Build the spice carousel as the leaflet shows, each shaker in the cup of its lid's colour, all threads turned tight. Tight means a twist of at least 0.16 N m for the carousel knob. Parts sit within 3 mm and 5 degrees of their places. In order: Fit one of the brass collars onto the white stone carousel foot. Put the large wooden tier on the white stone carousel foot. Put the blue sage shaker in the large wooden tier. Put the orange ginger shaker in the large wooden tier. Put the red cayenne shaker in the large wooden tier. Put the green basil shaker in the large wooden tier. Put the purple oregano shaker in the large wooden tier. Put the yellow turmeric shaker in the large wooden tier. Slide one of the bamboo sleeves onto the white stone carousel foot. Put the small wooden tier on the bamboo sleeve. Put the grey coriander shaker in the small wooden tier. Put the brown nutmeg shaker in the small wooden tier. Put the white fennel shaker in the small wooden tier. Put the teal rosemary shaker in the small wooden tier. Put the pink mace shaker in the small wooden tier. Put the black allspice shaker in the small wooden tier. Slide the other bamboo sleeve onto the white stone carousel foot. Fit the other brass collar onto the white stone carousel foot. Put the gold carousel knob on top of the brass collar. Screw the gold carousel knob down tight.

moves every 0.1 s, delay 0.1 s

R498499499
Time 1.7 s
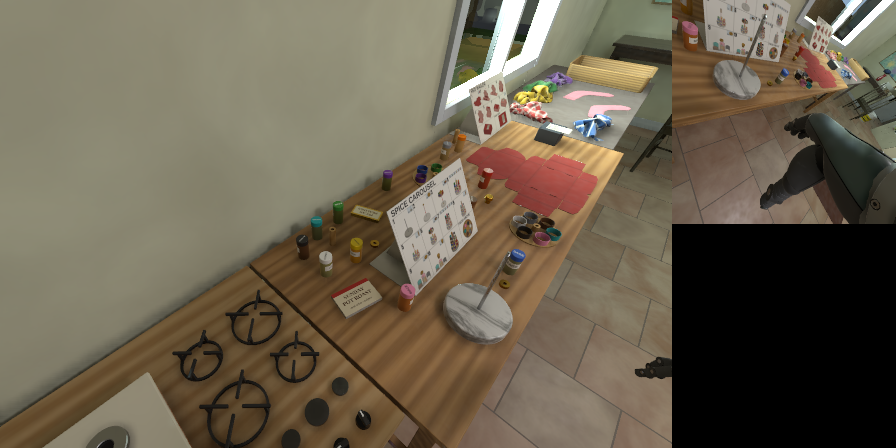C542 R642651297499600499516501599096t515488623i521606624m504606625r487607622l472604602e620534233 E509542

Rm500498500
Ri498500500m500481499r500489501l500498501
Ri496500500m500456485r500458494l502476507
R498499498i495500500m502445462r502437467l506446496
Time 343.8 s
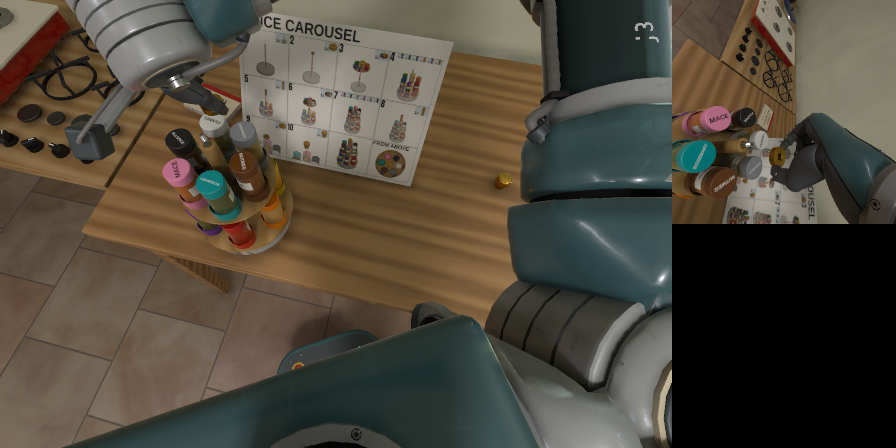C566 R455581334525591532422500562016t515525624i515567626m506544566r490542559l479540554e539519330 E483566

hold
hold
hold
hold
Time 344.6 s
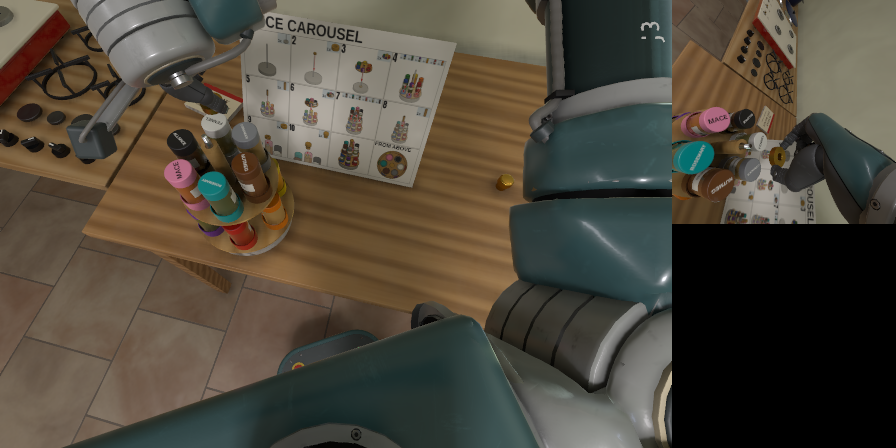C566 R455580334524591533419500559016t515525624i515567626m506544566r490542559l479540554e540519330 E483566

R497496499500484500500
R497502499500486500500
R497507499501490500500
R497510498
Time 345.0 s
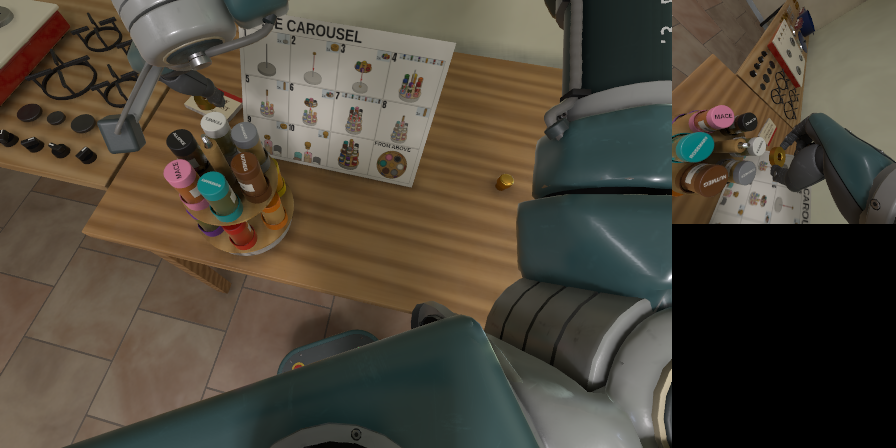C566 R454579334517591537409500542016t515525624i515567626m506544566r490542559l479540554e546520330 E483566

R498510498
R499506499
R500502499
R500500499500500500500
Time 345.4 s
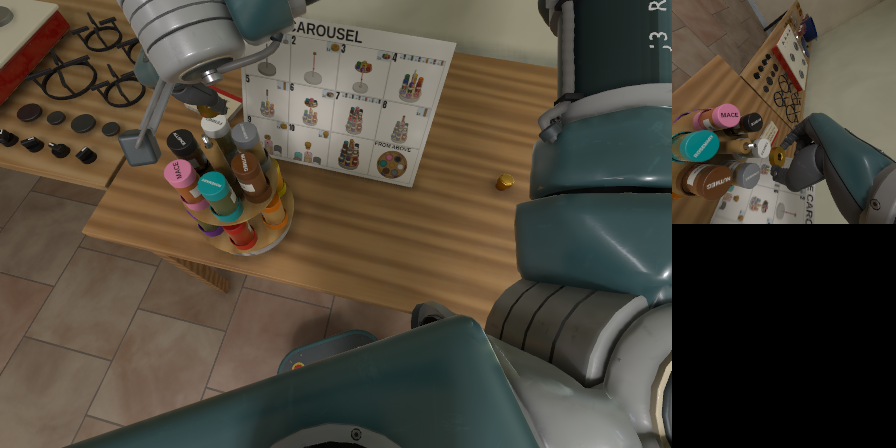C566 R453583334516591538408500540016t515525624i515567626m506544566r490542559l479540554e546522331 E483566

hold
R498499497
R495501488
R491503478
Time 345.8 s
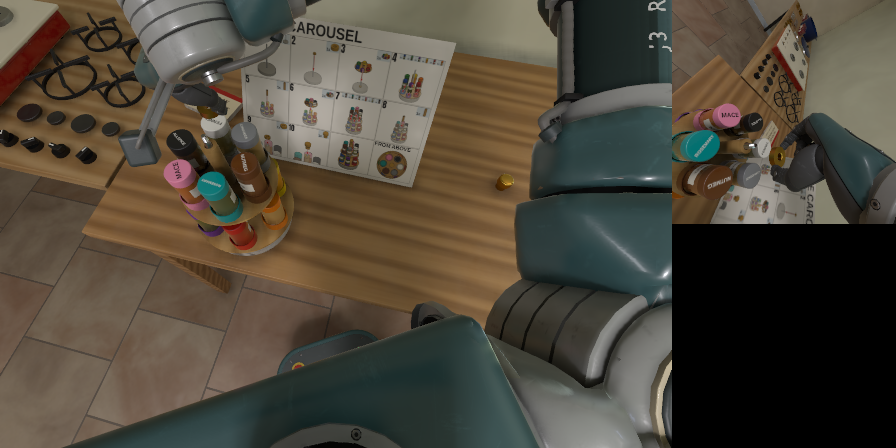C566 R453583334516591537408500540016t515525624i515567626m506544566r490542559l479540554e546522331 E483566

R490506478
R493507485
R497508493
R499509497
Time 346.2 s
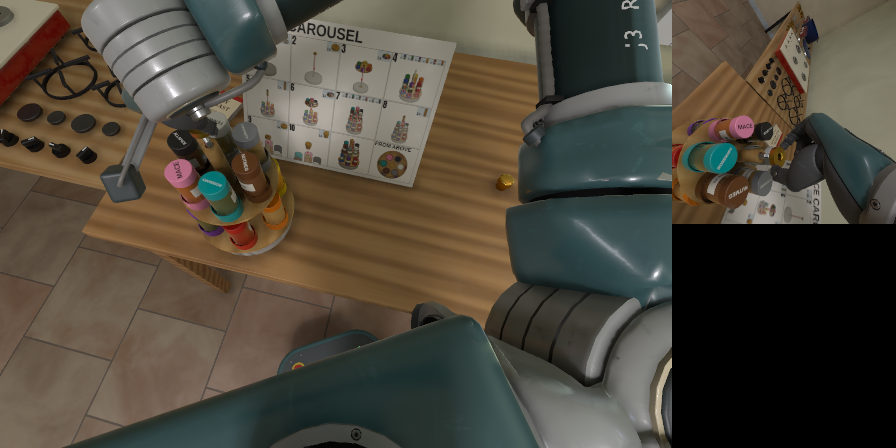C566 R450585327516591538408500540016t515525624i515567626m506544566r490542559l479540554e540522331 E483566

R500510498
R500510498
R499509499
R499509499
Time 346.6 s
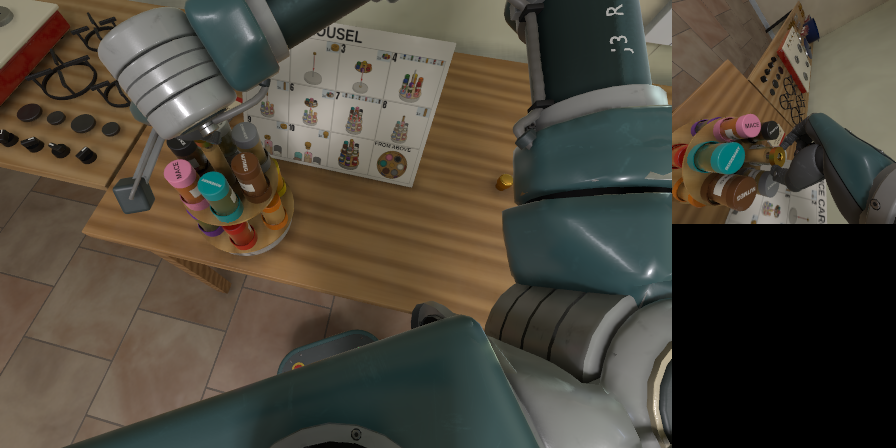C566 R450589326516591538408500540016t515525624i515567626m506544566r490542559l479540554e539525332 E483566

R499509499
R499507498
R500504498
hold
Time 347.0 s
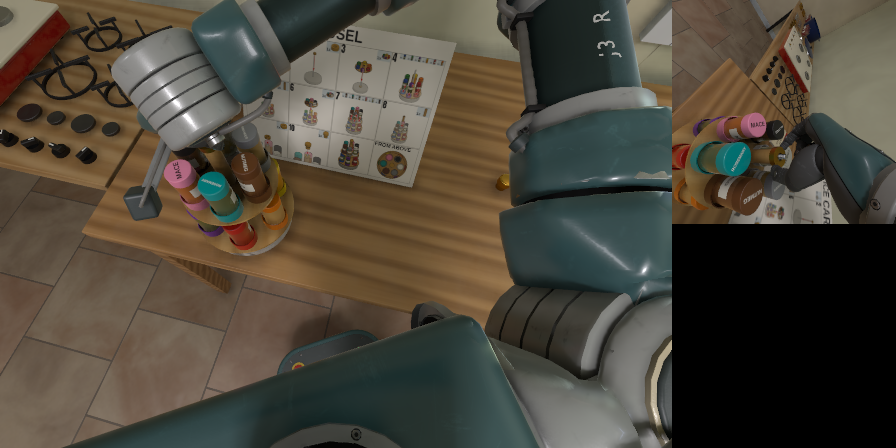C566 R450593326516591538408500540016t515525624i515567626m506544566r490542559l479540554e538527332 E483566

hold
hold
R499500499t500502499i500497499
R499500499500501500500t500499500i500499500
Ri500501500
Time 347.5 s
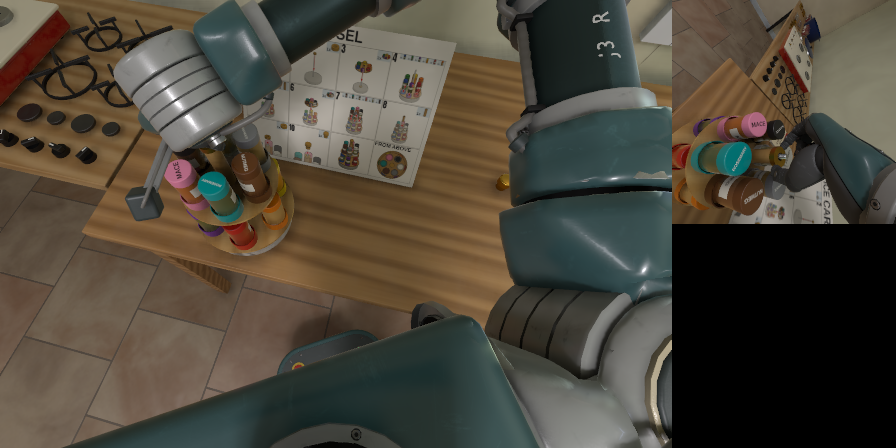C566 R450593326516591537408500540016t515525624i515568626m506544566r490542559l479540554e538527333 E483566

Rt500499500i500502500
Rt500498500i500502500
R499498498t500497500i500503500
R499494498t500493500i500508499m500500502r500500502l500500502
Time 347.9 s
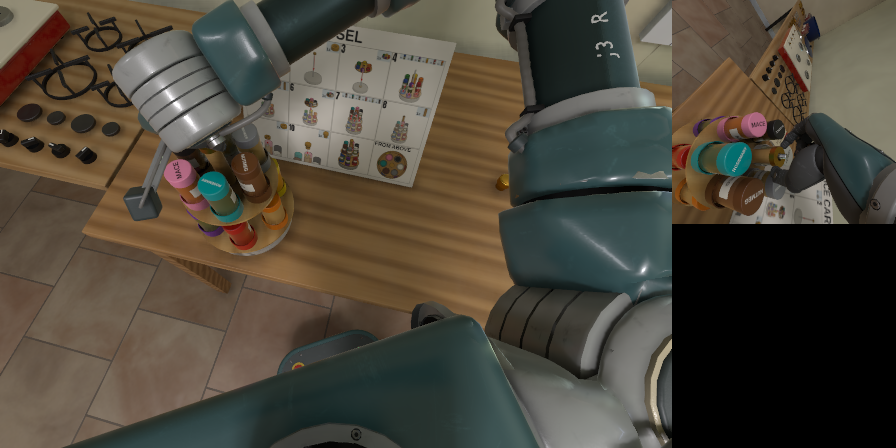C566 R450593326516591537409500541019t515523624i515570626m506545566r490542559l479540554e538527333 E483566

R500491498t500495500i500506499m500501503r500498503l500499504
R500491499i500504500m500500505r500498504
R500491500t500498500i500502500m500499505r500498503l501499503
R502486502499501500500t500497500i500502500m500499504r500500502
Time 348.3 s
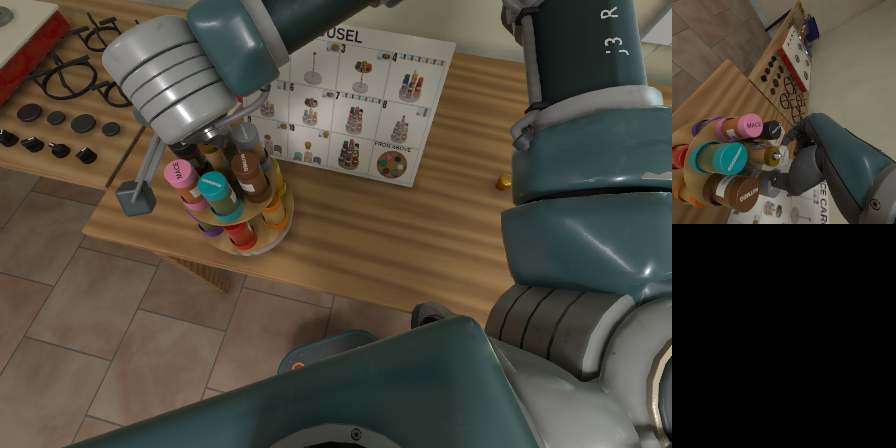C566 R450590326516591537409500541028t515518624i515577625m506545570r490540563l478539557e539525332 E483566

R508483506497503501500m500499503r500500502l500500502
R520489512495506502500r500500502
R533498518493508504500l500500501
R544503520491510505500
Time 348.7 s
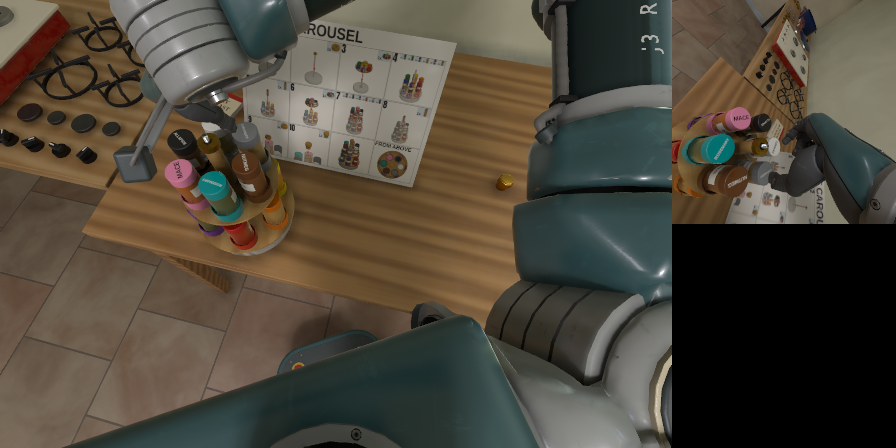C566 R456585330516594531411500546031t515515624i515578625m506543574r490540565l478539560e546524331 E483566

R551504519490511506500
R553503518490511506500e565514480
R553502519491511506500e564513474
R552501519492511507500
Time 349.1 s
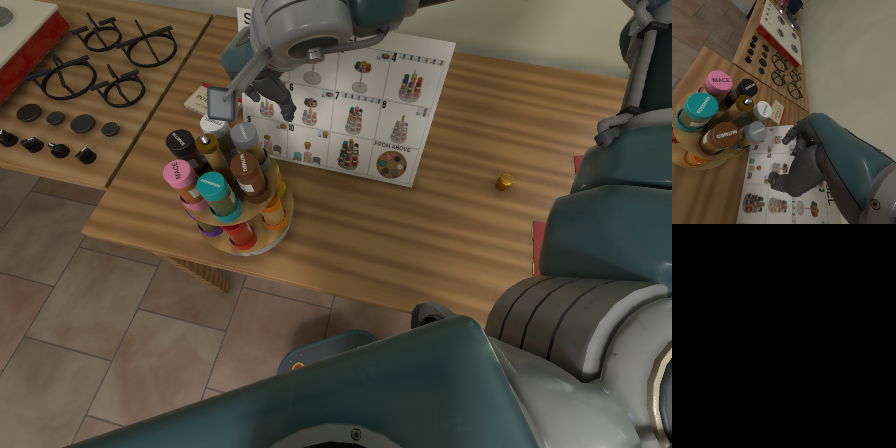C566 R477587338511598515420500560031t515515624i515578625m506543574r490540566l478539560e571530326 E483566

R552502519492511507500
R545502516493510506500
R536501513494508505500
R523501508496505503500
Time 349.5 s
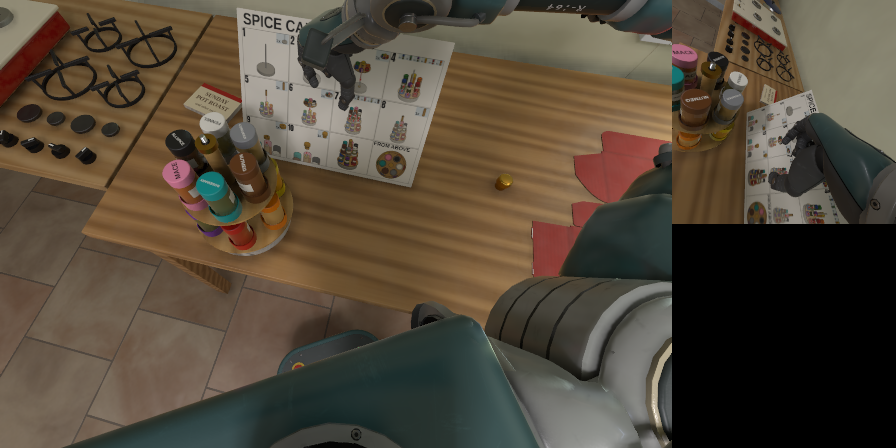C566 R497588346502600503430500571031t515515624i515578625m506543574r490540566l478539560e593537313 E483566

R513501504498503502500
R505500501
hold
hold
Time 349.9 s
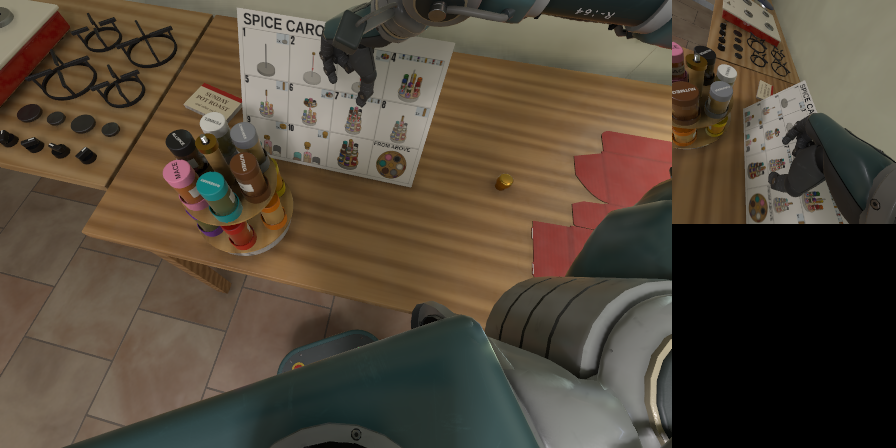C566 R503588348500600500432500574031t515515624i515578625m506543574r490540566l478539560e599540307 E483566

hold
hold
hold
R498500499
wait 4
Re500506500
